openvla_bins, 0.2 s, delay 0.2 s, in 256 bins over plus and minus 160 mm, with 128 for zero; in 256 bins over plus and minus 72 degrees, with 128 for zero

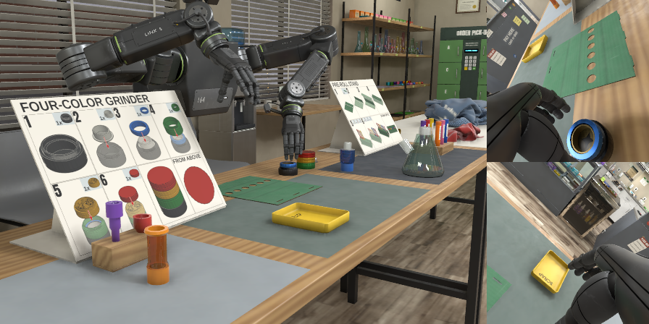R -12 -143 1168, 0 98 18, 83 10 -56, 81, tips 13 -10 103, 18 89 104, 3 89 105, -11 90 102, -24 88 86. L 134 -24 1551, 1 98 19, 6 -19 98, 68, tips 12 1 104, 18 -80 105, 3 -79 105, -11 -79 102, -23 -81 89. Base. Camera 319, 0 -98 -18

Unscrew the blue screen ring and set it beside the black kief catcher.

128 128 128 128 128 128 255 128 128 128 128 128 128 128 128 128 128 128 128 128 128 128 127 139 129 128 128 128 164 129 120 128 128 136 128 128 135 128 129 135 128 128 141 129 128 128 128
